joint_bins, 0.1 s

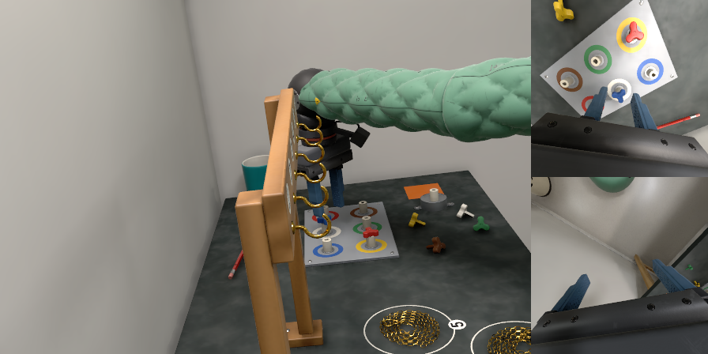R joints 127 20 -143 120 -71 43 -104, 638 -75 266, 0 0 -100, 0 100 0, 110. L joints 62 23 -50 41 52 -88 8, 1034 378 63, -3 0 -100, 1 100 0, 42. Torso joints 799. Camera 274 1121 499, 74 -59 -32, -66 -74 -15

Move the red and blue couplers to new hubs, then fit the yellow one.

128 128 128 128 128 128 128 255 129 127 128 125 128 129 127 97 128
